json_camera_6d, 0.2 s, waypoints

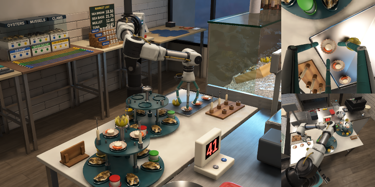R 278 59 1975, 2 94 35, 11 -35 93, 79, tips 0 -47 200, 40 23 199, -40 23 200. Base. Camera 820, -2 -93 -36
{"arm": {"position": [0.278, 0.059, 1.975], "rotation": [-0.994, -0.021, 0.108, 0.109, -0.352, 0.930], "gripper": 0.079, "thumb": [0.000, -0.047, 0.200], "index": [0.040, 0.023, 0.199], "middle": [-0.040, 0.023, 0.200]}, "base": [0.000, 0.000, 0.000]}

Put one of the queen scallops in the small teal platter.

{"arm": {"position": [0.278, 0.064, 1.976], "rotation": [-0.993, -0.018, 0.118, 0.117, -0.352, 0.929], "gripper": 0.080, "thumb": [0.000, -0.047, 0.200], "index": [0.039, 0.023, 0.200], "middle": [-0.040, 0.023, 0.200]}, "base": [0.000, 0.000, 0.000]}
